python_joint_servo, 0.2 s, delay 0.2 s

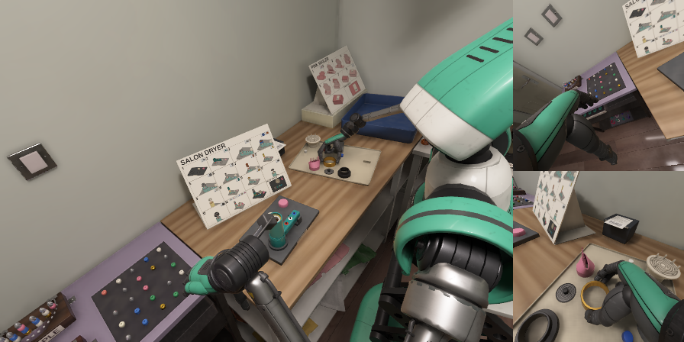R joints 83 82 -98 79 145 -40 -36, 511 -434 25, -7 50 -87, 99 12 0, 57, tips 15 9 125, 24 80 126, 6 82 126, -10 40 66, -21 39 60. L joints 22 61 29 118 67 -101 12, 445 429 278, 0 0 -100, -100 0 0, 96, tips 15 12 123, 21 -106 124, 4 -106 125, -13 -107 122, -28 -104 102. Torso joints 186. Base. Camera 164 602 799, 49 -64 -59, -84 -52 -15
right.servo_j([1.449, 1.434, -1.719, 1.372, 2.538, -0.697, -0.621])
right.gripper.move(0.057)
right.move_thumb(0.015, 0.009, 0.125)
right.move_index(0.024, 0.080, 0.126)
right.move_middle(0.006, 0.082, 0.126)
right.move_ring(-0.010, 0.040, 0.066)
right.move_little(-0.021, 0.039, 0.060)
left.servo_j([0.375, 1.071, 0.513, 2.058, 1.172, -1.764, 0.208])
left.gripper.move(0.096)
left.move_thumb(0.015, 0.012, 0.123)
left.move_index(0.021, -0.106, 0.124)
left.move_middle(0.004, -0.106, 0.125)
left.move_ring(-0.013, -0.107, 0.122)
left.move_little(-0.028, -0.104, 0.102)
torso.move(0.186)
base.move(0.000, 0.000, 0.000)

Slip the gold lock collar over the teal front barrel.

right.servo_j([1.474, 1.456, -1.705, 1.400, 2.490, -0.715, -0.567])
right.gripper.move(0.039)
right.move_thumb(0.016, 0.028, 0.123)
right.move_index(0.023, 0.073, 0.125)
right.move_middle(0.006, 0.072, 0.124)
right.move_ring(-0.010, 0.040, 0.062)
right.move_little(-0.020, 0.040, 0.056)
left.servo_j([0.374, 1.070, 0.515, 2.058, 1.172, -1.765, 0.208])
